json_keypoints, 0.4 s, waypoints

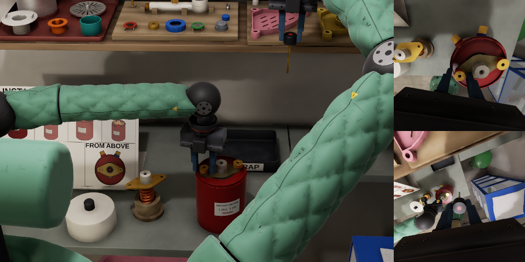R 879 -374 526, 0 1 -100, 0 -100 -1, 30. L 767 -179 190, 0 0 -100, -10 -99 0, 34. Camera -481 -396 1182, 81 15 -57, 17 -98 -2
{"right": {"points": [879.3, -375.3, 646.3, 879.1, -349.3, 526.5, 879.0, -399.7, 526.2]}, "left": {"points": [767.2, -178.7, 309.7, 764.6, -205.5, 189.7, 770.1, -152.0, 189.7]}}

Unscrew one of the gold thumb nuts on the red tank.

{"right": {"points": [879.8, -374.5, 646.1, 879.5, -364.2, 526.1, 879.5, -384.2, 526.1]}, "left": {"points": [767.2, -179.6, 309.2, 761.0, -187.5, 189.2, 773.2, -171.7, 189.2]}}
